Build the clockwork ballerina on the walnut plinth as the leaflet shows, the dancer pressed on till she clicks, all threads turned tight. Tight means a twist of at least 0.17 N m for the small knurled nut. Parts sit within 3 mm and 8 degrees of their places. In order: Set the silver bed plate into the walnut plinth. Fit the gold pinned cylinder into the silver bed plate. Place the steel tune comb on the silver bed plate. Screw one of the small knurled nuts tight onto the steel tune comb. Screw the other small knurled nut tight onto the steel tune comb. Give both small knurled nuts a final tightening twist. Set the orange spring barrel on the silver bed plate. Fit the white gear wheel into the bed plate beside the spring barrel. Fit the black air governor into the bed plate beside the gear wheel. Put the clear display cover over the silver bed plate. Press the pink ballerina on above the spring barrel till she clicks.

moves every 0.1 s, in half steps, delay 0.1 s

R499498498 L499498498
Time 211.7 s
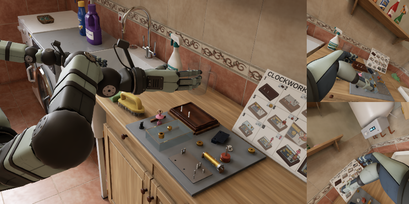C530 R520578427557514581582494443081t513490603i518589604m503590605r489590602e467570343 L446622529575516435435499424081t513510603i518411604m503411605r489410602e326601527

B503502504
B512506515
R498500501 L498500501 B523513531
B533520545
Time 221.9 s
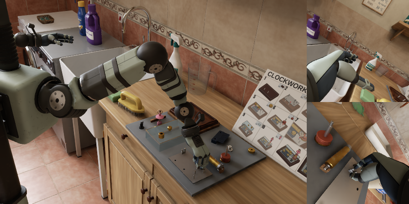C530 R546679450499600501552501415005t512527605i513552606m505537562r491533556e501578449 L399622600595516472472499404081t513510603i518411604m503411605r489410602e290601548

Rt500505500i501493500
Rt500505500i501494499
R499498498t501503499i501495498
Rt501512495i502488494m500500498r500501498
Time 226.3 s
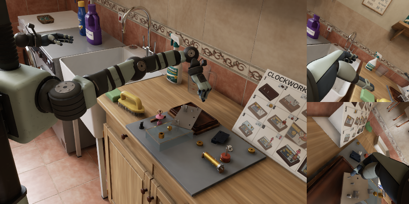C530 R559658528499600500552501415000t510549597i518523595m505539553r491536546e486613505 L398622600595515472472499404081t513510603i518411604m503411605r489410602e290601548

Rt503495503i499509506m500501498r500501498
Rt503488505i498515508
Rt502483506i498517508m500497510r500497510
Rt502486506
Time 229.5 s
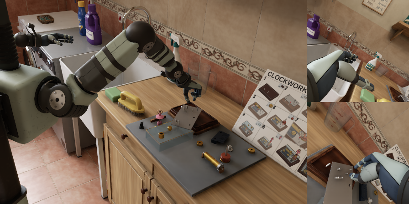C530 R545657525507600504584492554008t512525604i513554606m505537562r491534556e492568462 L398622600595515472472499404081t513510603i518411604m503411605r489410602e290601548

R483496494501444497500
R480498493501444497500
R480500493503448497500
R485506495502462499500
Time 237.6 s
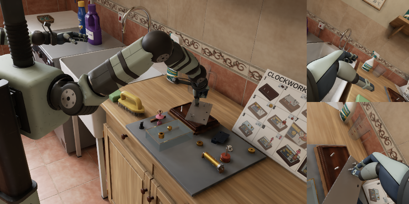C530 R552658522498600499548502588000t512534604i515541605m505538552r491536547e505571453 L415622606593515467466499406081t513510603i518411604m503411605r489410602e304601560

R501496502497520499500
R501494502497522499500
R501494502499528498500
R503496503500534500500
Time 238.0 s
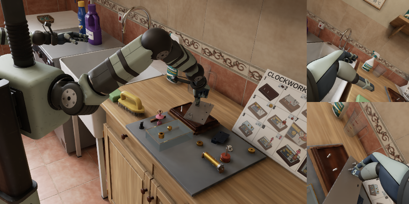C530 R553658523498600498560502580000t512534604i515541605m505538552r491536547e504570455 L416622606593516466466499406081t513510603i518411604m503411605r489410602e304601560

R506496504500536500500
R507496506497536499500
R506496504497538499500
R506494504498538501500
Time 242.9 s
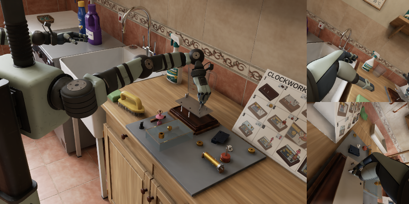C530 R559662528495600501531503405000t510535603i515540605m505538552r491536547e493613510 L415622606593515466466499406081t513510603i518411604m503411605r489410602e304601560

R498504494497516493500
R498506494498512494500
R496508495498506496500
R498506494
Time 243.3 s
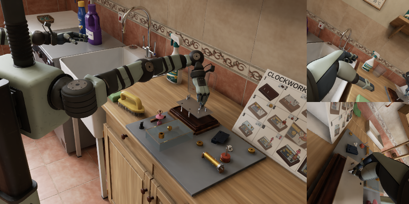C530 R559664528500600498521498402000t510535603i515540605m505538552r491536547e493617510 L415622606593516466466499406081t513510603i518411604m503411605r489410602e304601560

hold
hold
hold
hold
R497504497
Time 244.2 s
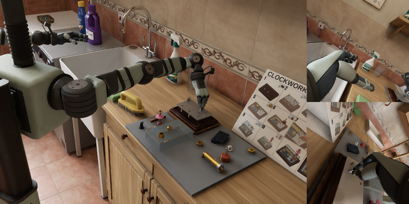C530 R559667528501600498520498402000t510535603i515540605m505538552r491536547e494619510 L415622606593515466466499406081t513510603i518411604m503411605r489410602e304601560

hold
hold
R498498496
hold
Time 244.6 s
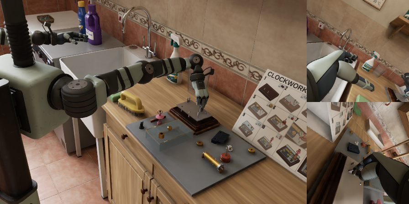C530 R559667528501600498520498402000t510535603i515540605m505538552r491536547e493618510 L415622606593515466466499406081t513510603i518411604m503411605r489410602e304601560

hold
hold
R498504494
R496514495
R496518495500502500500
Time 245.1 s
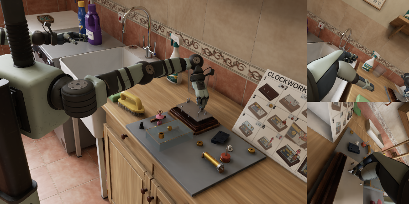C530 R559668528501600498520498402000t510535603i515540605m505538552r491536547e493619510 L415622606593515466466499406081t513510603i518411604m503411605r489410602e304601560

R498518496
R498518494
R496514495
R497508497
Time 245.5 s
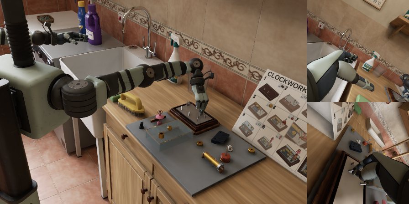C530 R559673528501600498519498402000t510535603i515540605m505538552r491536547e494621509 L415622606593516466466499406081t513510603i518411604m503411605r489410602e304601560

hold
hold
hold
hold
hold
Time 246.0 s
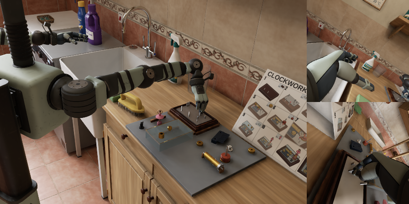C530 R559673528501600498519498402000t510535603i515540605m505538552r491536547e494622509 L415622606593515466466499406081t513510603i518411604m503411605r489410602e304601560

Rt505524488i505476485m500500501
Rt504512495i502489494m500499504r500499503
Rt503497500i499506500m500499506r500500506
Rt502491501i498512501m500498507r500498508
Ri498513501m500499506
Ri498513501
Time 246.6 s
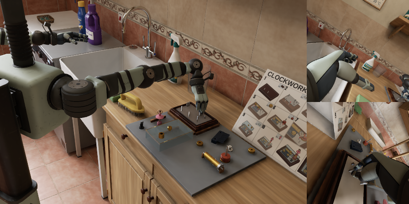C530 R559673528501600498519498402000t512530604i514547605m505536559r491534554e494622509 L415622606593515466466499406081t513510603i518411604m503411605r489410602e304601560

Ri499506500
Ri500501500m500501501
Ri500498500
Rm500500501
hold
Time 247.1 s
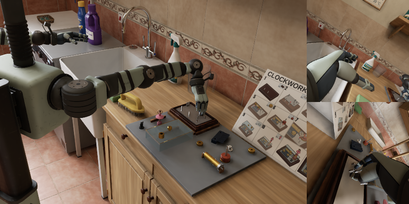C530 R559673528501600498519498402007t512526604i513553605m505537562r491534555e494622509 L415622606593515466466499406081t513510603i518411604m503411605r489410602e304601560

hold
R498492494
R498480494
R497466497
R497460497
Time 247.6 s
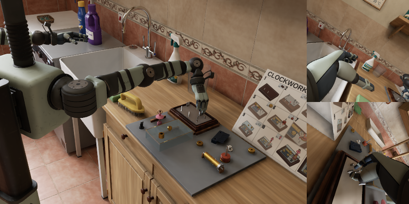C530 R559671528501600498519498402006t512526604i513553605m505536563r491534555e494621509 L415622606593515466466499406081t513510603i518411604m503411605r489410602e304601560

R496466495
hold
hold
R498500494
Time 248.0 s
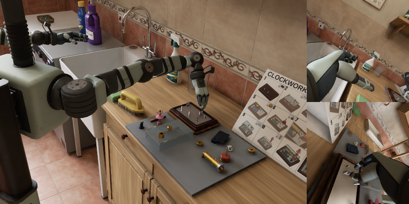C530 R559665528501600498519498402006t512526604i513553605m505536563r491534555e493617510 L415622606593515466466499406081t513510603i518411604m503411605r489410602e304601560

hold
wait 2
Rt500496501i500505501m500500503
Rt500485502i499517502m499504517
Rt500473501i504527501m498523536
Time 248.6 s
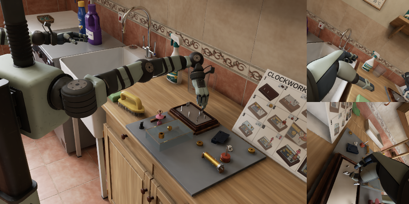C530 R559665528501600498519498402009t512524605i513555606m505536564r491534555e493617510 L415622606593515466466499406081t513510603i518411604m503411605r489410602e304601560

Rt500469498i504528499m499543538
Rt501476497i507520497m500543526
Ri505511497m502534508
Ri503505499m502518500
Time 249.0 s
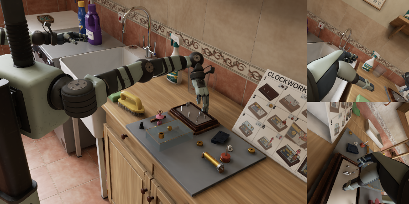C530 R559665528501600498519498402077t513492604i518586605m504577606r491534555e493617510 L415622606593515466466499406081t513510603i518411604m503411605r489410602e304601560

hold
R500498494502498499500t500501500i500495501m500499499
R499490477502486499500t500505501i500490501m500493500
R501482454501476497500t499508501i500488501m500489500
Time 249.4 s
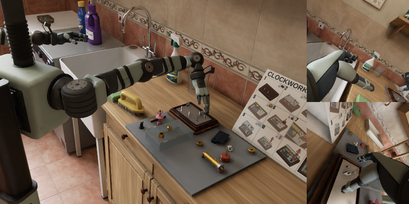C530 R559665528501600499521498402081t513490603i520586605m505587605r491534555e493616510 L415622606593515466466499406081t513510603i518411604m503411605r489410602e304601560

R499486438497470497500t499510501i500489500m500489500
R497494434494466496500t500511500i500489500m500489500e512398467
R494498438494464496500t500511500i500489500m500489500e523384441
R495498439497458497500t500511500i500489500m500489500
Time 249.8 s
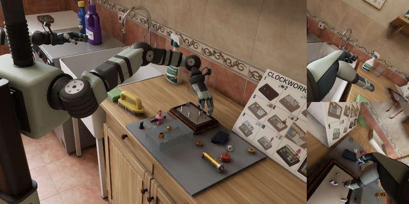C530 R559663516503600497543496410058t513502605i520571605m505574605r491534555e492599508 L415622606593515466466499406081t513510603i518411604m503411605r489410602e304601560

R496502437497452497500t500511500i500495500m500489500
R495504435498446494500t500511500i500495500m500495500
R496506432498444494500t500504500m500496500
R496506432498444494500t500503500
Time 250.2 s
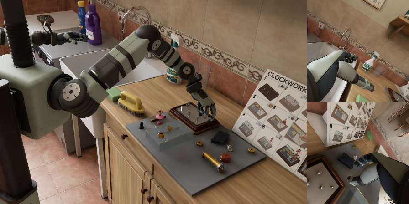C530 R559664503508600497572492431036t513515605i520563605m505563605r491534555e498578489 L415622606593515466466499406081t513510603i518411604m503411605r489410602e304601560

R497506434500444494500t500503500i500498500m500497500
R496504432500444494500t500499500i500499500m500499500
R498504432500444494500t500501500i500501500
R498504432500446494500i501500500
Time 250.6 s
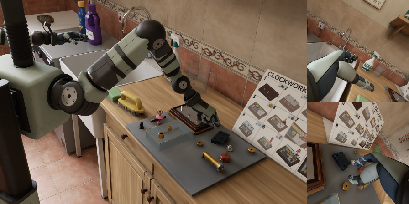C530 R558665489512599500594488467032t513516605i520561605m505561605r491534555e500568468 L415622606593515466466499406081t513510603i518411604m503411605r489410602e304601560

R497506430501444493500e492488380
R498506432502446495500t500501500e480488398
R498504436502450495500e477486432
R498504436502452495500i499500500e480488467
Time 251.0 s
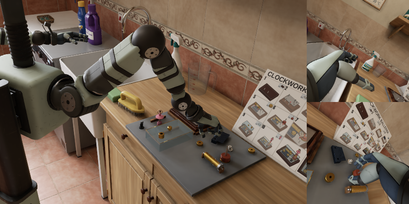C530 R558666475514599507599485505032t513517605i521561605m505561605r491534555e498565444 L416622606593516466466499406081t513510603i518411604m503411605r489410602e304601560

R498504432502452495500e494498479
R498506427502452495500e507514475
R499508429504456494500e521528478
R500514437503462497500e529536486
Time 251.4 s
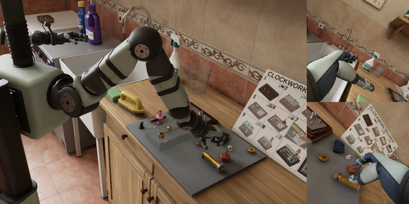C530 R558668461514598514591482538031t513517605i520561605m505561605r491534555e497564438 L415622606593516466466499406081t513510603i518411604m503411605r489410602e304601560

R502520462502476499500e528534495
R501522487502490499500e523528499
R500514500
hold
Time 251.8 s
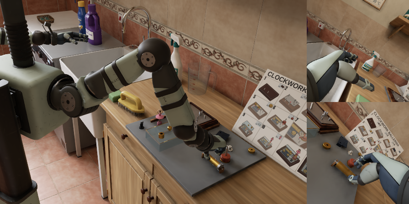C530 R558672454513598517584480551031t513517605i520561605m505561605r491534555e502571436 L416622606593516466466499406081t513510603i518411604m503411605r489410602e304601560

R497498499
hold
hold
hold
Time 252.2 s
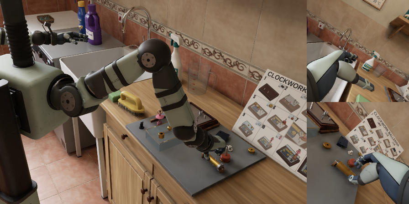C530 R558672455513598517584480551031t513517605i520561605m505561605r491534555e502572436 L416622606593516466466499406081t513510603i518411604m503411605r489410602e304601560

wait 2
R497498499500498500500
R498498501
R501498502
hold
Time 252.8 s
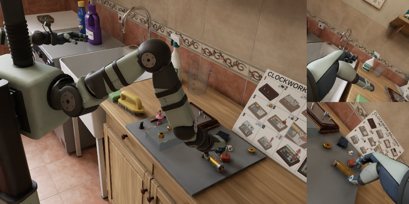C530 R558672455513598517583480551031t513517605i520561605m505561605r491534555e502572436 L416622606593516466466499406081t513510603i518411604m503411605r489410602e304601560

hold
R497502499
R502518504e515516509
R504534509e526530517
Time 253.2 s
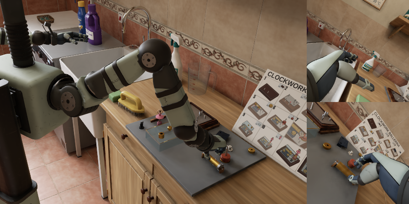C530 R559672455513598517584480551031t513517605i520561605m505561605r491534555e503572436 L416622606593516466466499406081t513510603i518411604m503411605r489410602e304601560

R505536507e525530520
R504528505e518524512
R501514502e509514505
hold
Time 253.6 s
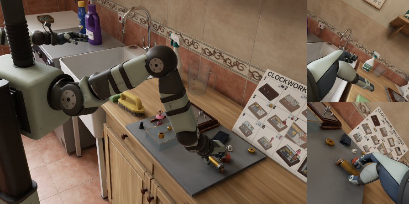C530 R560679457513598517584480551031t513517605i520561605m505561605r491534555e507578439 L416622606593516467466499406081t513510603i518411604m503411605r489410602e304601560

hold
hold
hold
Rt500502500i500498500m500498500
Rt500505500i500495500m500495500
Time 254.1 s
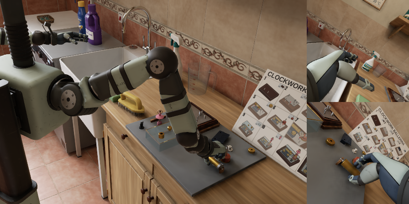C530 R560680457513598517584480551031t513517605i520561605m505561605r491534555e508578439 L416622606593516466466499406081t513510603i518411604m503411605r489410602e304601560

Rt500505500
Rt500505500i500495500m500495500
Rt500505500i500495500m500495500
Rt500505500i500495500m500495500
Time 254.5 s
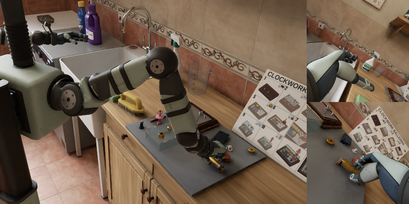C530 R560680457513598517584480551021t513522605i520556605m505555605r491534555e508578439 L416622606593516466466499406081t513510603i518411604m503411605r489410602e304601560

Rt500499500i500494500m500499500
Rt500504499i500498499m500498499
Rt501511497i499496498m500496498r500500498
Rt501517495i499495498m500494497
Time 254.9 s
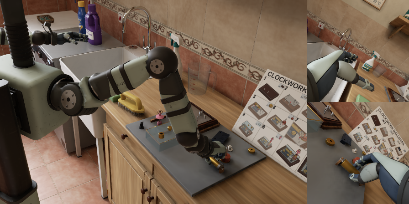C530 R560680457513598517584480551018t513522605i520553606m505554605r491534555e508578439 L416622606593516466466499406081t513510603i518411604m503411605r489410602e304601560

Ri499494498r500500497
Ri499493498m499493497
Rr500500498
Rr500500498
hold
